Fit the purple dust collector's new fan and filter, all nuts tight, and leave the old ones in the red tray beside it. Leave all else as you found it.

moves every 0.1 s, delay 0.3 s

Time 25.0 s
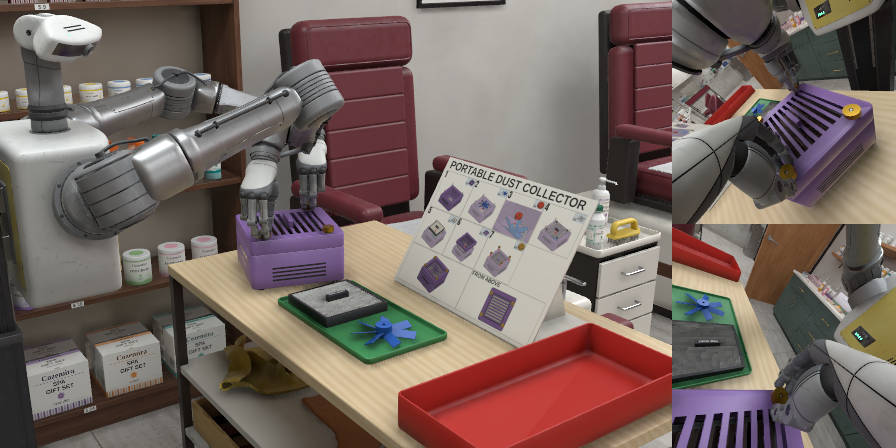C518 R460631656501600500467500406021t515532634i526568636m507569635r489544571e485551608 L482631710500600501486499599017t516466634i526433635m506433635r489454560e400568731

R499499499500449500500t501513496i499493498m500494498r500500497e483486513 L499499499500551500500t500501499i500500499m500500499
R499499498500445499500t501513496i499492498m500494498r500500497 L499498498501555501500t500502500i500500499m500500499
R500499498500445499500t501512496r500500497 L499498498502556501500t499503500i500497500m500498499
R500499499500445500500t501512496r500500497 L499498497502556501500m500498499e539495459
R500499499500445500500t501513496r500500497 L500498497501555501500
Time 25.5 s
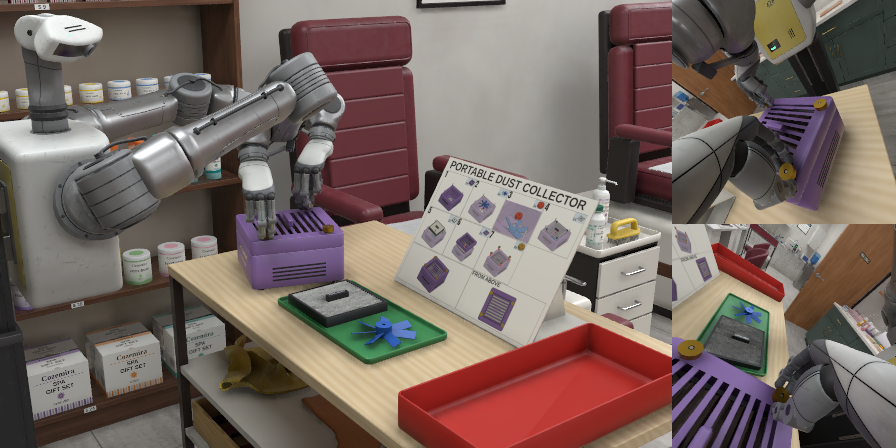C518 R460631657500600500525500403018t516534634i526568635m507568634r489544568e481549610 L482631710501600499542500591021t516468633i526431635m506430635r490455561e410571724

R500499499500445499500t501513496r500501497e502480485 L500498498502555501500t500501500m501498500r500501503
R500499499500446499500t501513496i499494498r500501497 L499499498502556501500t500501500i500499500m501498501r500501506
R500499500500446500500t501513497m500496499r500501497 L499499499502556500500t500502500
R500499500501446500500t501514497r500501498 L499499499502556500500t500498501i500503500m501502501r499501507
R500499500501445500500t501514497e522493458 L499500499501556500500t500497500i500504500m500504500
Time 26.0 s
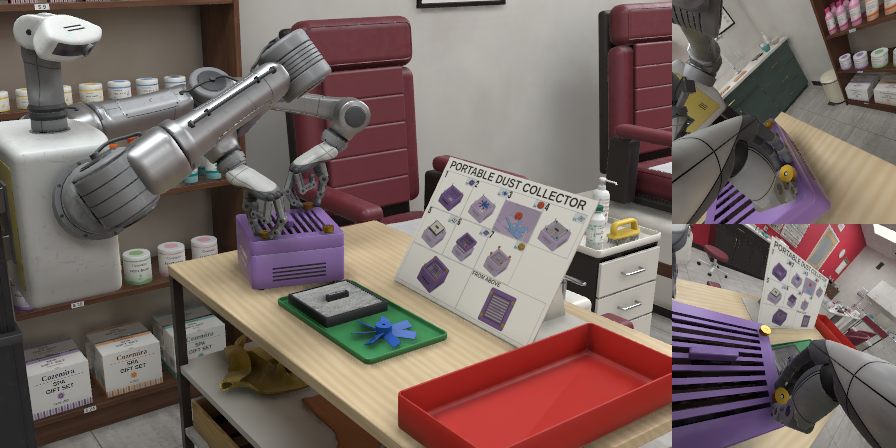C518 R460631656500600499596500471018t516533634i525567635m507567634r489544563e479538607 L482631710501600499599499511027t515470634i526428635m506428634r490455563e425566707

R500499500500449500500t501515496i499496499r500502499 L499500499501552501500t501496500i500504500m500505500
R500499500500457500500t501515496 L499499500501544500500t501495500i500505500m500505500r500500501
R500499500501470501500t501515496i499495499 L499499500501530500500t500501500i500504500m500504500
R500499500501486501500t501515496 L498499499500514500500t500498500i499500500m500500499
Rt501514495 L498499500t501492498i499501499m500501499r500500498
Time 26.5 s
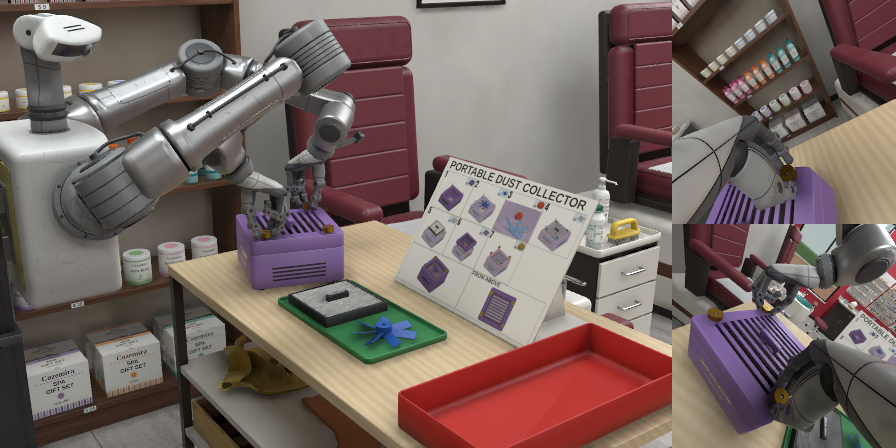C518 R460631656501600499577500563018t516532634i525567635m507567635r489546561e487533589 L482631709500600500564500423022t515470634i526431635m507431635r489457571e421550707

Rt500514496 Lt501486496i499504498m500504498r500500497
Rt500514496 Lt501488497m500504499r500500497
R499499500500500500500t500514496 Lt501488497r500500497
Rt500514496 Lt501489497r500500497
Rt500514496 Lt501489497r500500497
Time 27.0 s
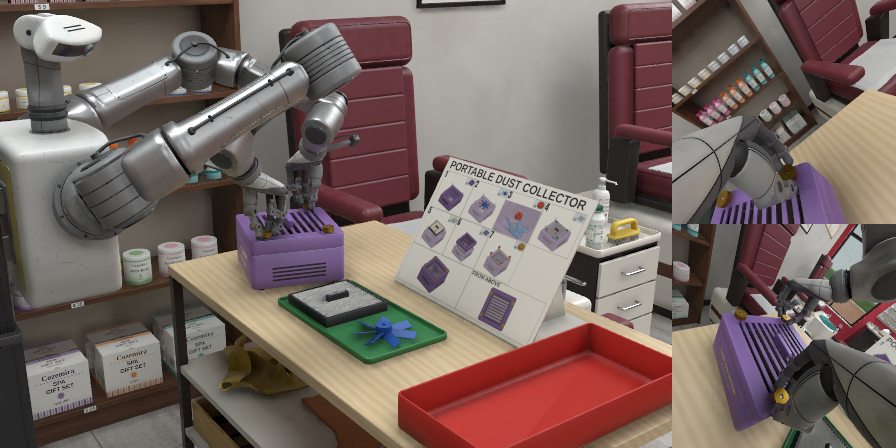C518 R460631656500600500563500578018t516533634i525567635m507567635r489547560e491534580 L482631709500600500548500412019t515468634i525433635m507434634r489457569e418546708

Rt500514496 Lt501489497r500499497
R499499500500500500500t500514496 Lt501489497r500499497
Rt500514496 Lt501489497r500499497
Rt500514496 Lt501489497r500499497
Rt500514496 Lt501489497
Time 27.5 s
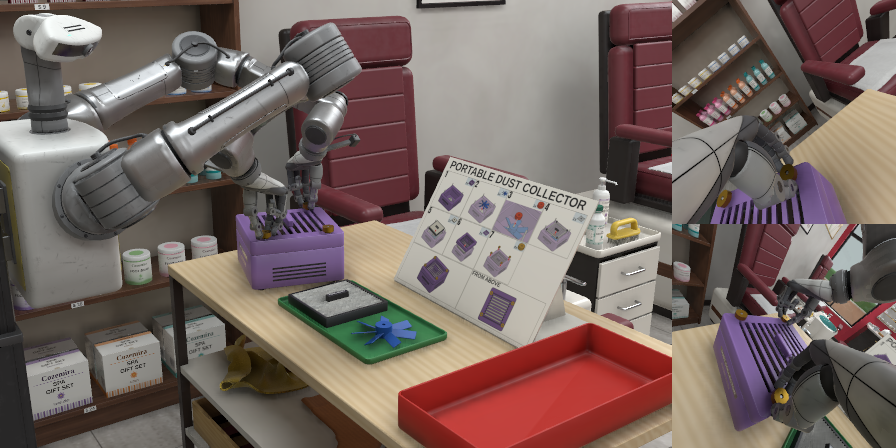C518 R460631656500600500563500578018t516533634i525567635m507567635r489547560e491534580 L482631709500600500548500412018t516468634i525433635m507434634r489456564e418546708

R499499500500502500500t500510498i500496499m500497499 L499499500500498500500t501488497r500499499
R500499500500510500500t500503500i500499500m500499500 L500499500500492500500t501487496m500504498r500498499
R500499501500520500500t500499500i500501500m500501500 L500499501501481499500t501486496i499506498m500505498
R500499501500536500500 L499499501501464499500t501488497i499506499
R500499501500550500500i500502500m500501500e480502543 L499499501500450500500t501486496
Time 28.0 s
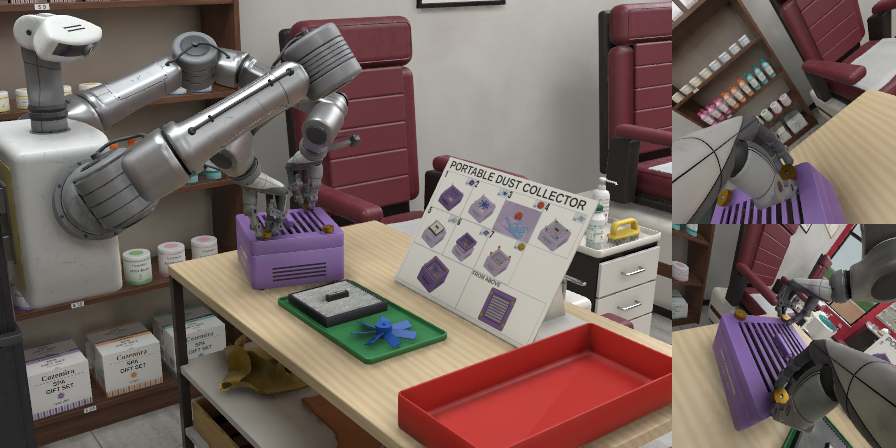C518 R460631656500600500565500576019t516533634i525567635m507567635r489547560e491534581 L482631709500600500550500413018t516468634i525433635m507434634r489454561e418547708

R499499501500556500500t500500499m500501500 L499500501499444500500t501486496
R498499500499557499500t500498500i500504500m500504500 L499500501500443500500t501486496i499506498e513531493
R499499500499557499500t500497500 L499499501500443500500t501486496
R499500499499557500500e489518528 L500499500500443499500t501486496
R499500499499557500500t500499500i500502500m500502500r500498504 L499500501500443499500t501487496
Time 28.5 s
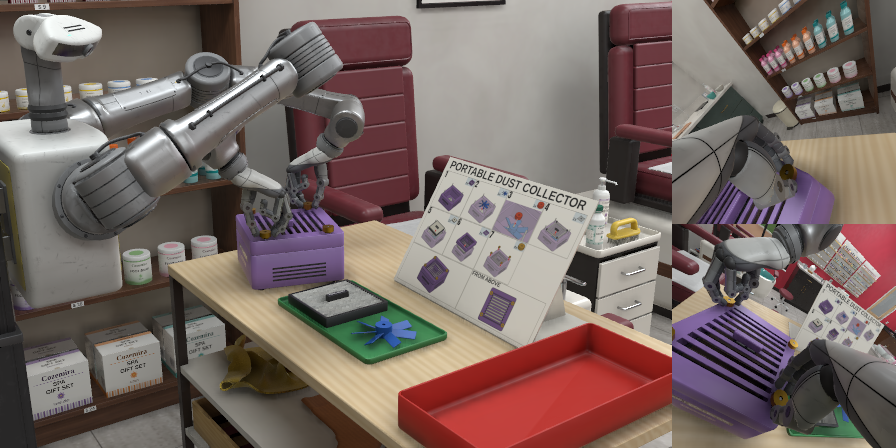C518 R460630656499600501600501508024t515529634i525569636m507569635r489547560e484535597 L482631709500600500596500473018t516468634i525433635m507434634r489453560e425558705

R499500500499557500500r500499505 L498500501500443499500t501488497i499508498m499506498
R499501499499557500500r500499506e497513511 L498500501500442499500t501488497
R499501499500556500500t500503500i500497500m500498500r500498508 L498500500499442499500t501488497
R500500499500557500500t501505500i500495500m500496500e510515497 L498499500499443499500t500488497e457496537
R501501499500555501500t501505500i500495500m500496500 L498499500498445499500t501488497
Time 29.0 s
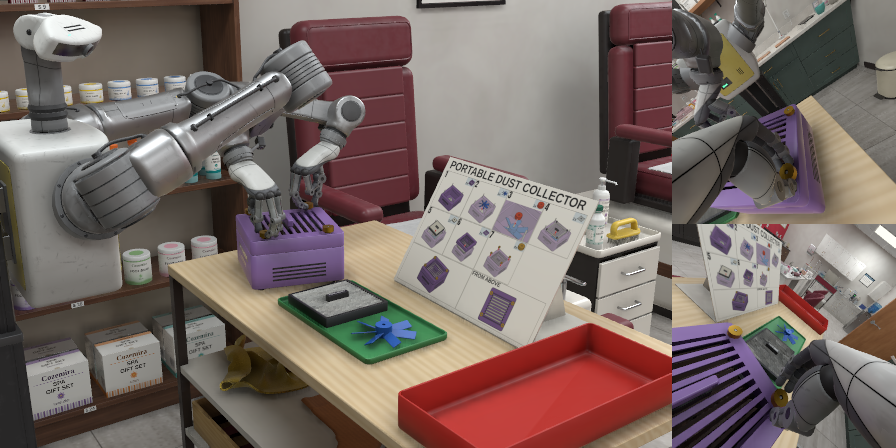C518 R460630656500600500556500417030t515527634i525573635m507573635r489545564e479543610 L482631709500600501572499570018t516467634i526432635m507433635r489453560e422569712

R501501499500548501500t501504500i500495500m500495500 L499499500498451499500t501488497
R500501498500537501500t501504500i500499500m499500500 L498499500499463499500t500491498i499505499m500504499
R500500499501513501500t501504500 L498499499499486499500t500497500i500502500m500501500
R500500499501488501500t500504499i499497499m500498499r500500499 L499499499499510499500t500501500i500499500m500499500
R500500499500466500500t501509497i499493498m500494498r500500497e486493514 L499499500500534500500
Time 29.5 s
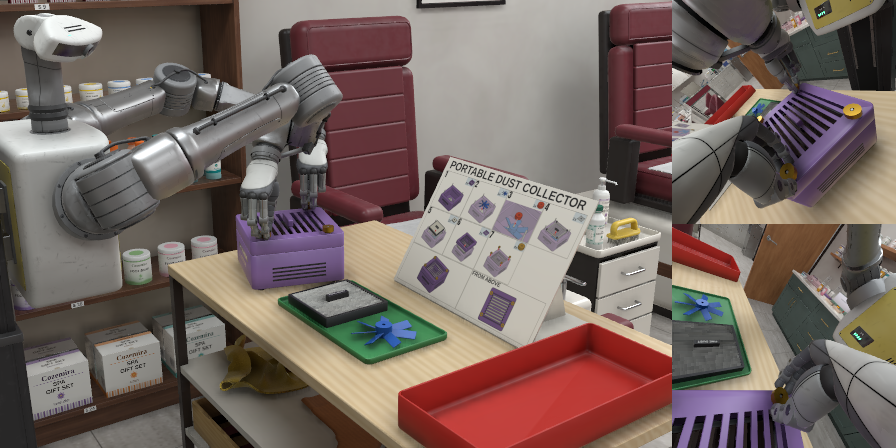C518 R460631656501600499465499406020t516533634i526569636m507569636r489543571e484549608 L482631710499600501485499599017t516467634i526433635m506434635r489453560e400566730

R499499498500451500500t501513495i499491497m500492497 L499499499500549500500t500501499i500499499m500499499
R499499498500444500500t501512496r500500497 L499498498500556500500m500499500
R499499499500443499500t501513497i499492498m500493498r500500497 L499498498501557501500t499504500i500498500m500497500
R500498499500443499500t501513496r500500497e488480501 L499498498502557501500i500496500m500496500
R500499499500443499500t501513496r500500497 L499498498502557501500i500497500m500497499
